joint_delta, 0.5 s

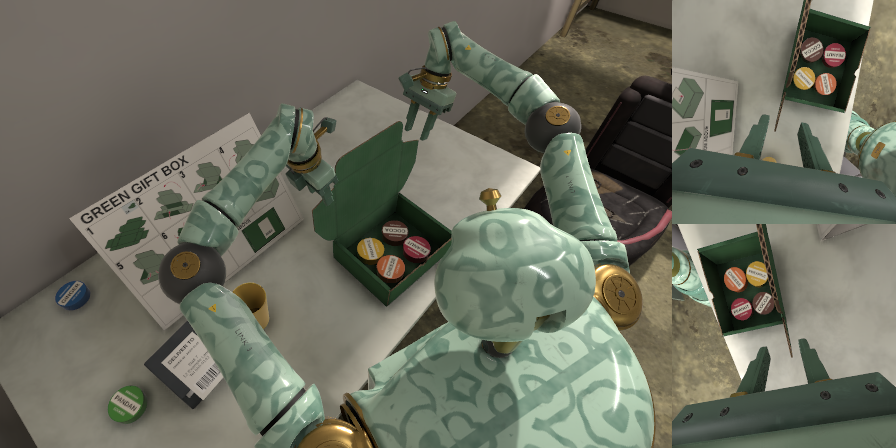R joints 120 29 -116 45 -91 118 -130, 593 -290 1187, -6 24 -97, 97 24 0, 40. L joints 112 17 -88 78 -105 104 -47, 519 17 1189, 6 -25 -97, -97 -23 0, 40. Torso joints 364. Base. Camera -21 263 1835, 55 -29 -79, -48 -88 -1

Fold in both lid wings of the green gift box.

R463531527580507423581500 L455485489506482457530500 B500500500
